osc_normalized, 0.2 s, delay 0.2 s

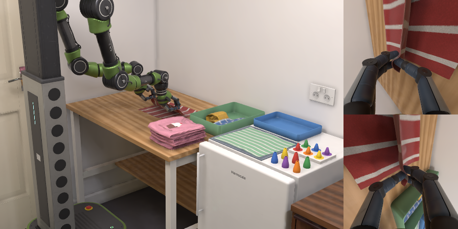R 618 -121 62, 71 0 -70, 70 1 71, 0, tips 0 2 142, 12 10 146, -12 11 146. L 619 120 66, 72 0 -70, -70 1 -72, 0, tips 0 -6 140, 12 -12 147, -12 -16 144. Base. Camera -1033 -2222 956, 58 75 -33, 79 -61 0

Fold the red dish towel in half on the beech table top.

[0.001, 0.002, -0.002, 0.000, 0.000, 0.000, 1.00, 0.000, 0.000, 0.000, 0.000, 0.000, 0.000, 0.000, 0.000, 0.000, 0.000, 0.000, 0.000, 0.000, 0.000, 0.000, 1.00, 0.000, 0.000, 0.000, 0.000, 0.000, 0.000, 0.000, 0.000, 0.000, 0.000, 0.000, 0.000]
